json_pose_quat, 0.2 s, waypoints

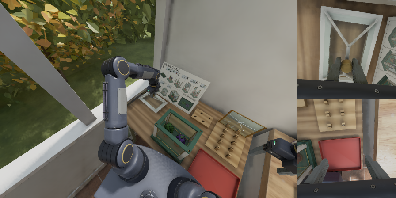R 311 -340 284, 0 1 -100, -25 -97 0, 80. L 549 272 107, 1 0 -100, 97 -25 1, 23. Base. Camera 40 37 739, 56 31 -77, 48 -88 0
{"right": {"position": [0.311, -0.340, 0.284], "rotation": [0.003, -0.992, 0.126, 0.001], "gripper": 0.080}, "left": {"position": [0.549, 0.272, 0.107], "rotation": [0.003, 0.791, 0.611, 0.001], "gripper": 0.023}, "base": [0.000, 0.000, 0.000]}

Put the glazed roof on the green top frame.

{"right": {"position": [0.311, -0.341, 0.284]}, "left": {"position": [0.547, 0.269, 0.118], "rotation": [0.003, 0.791, 0.611, 0.002], "gripper": 0.000}, "base": [0.000, 0.000, 0.001]}
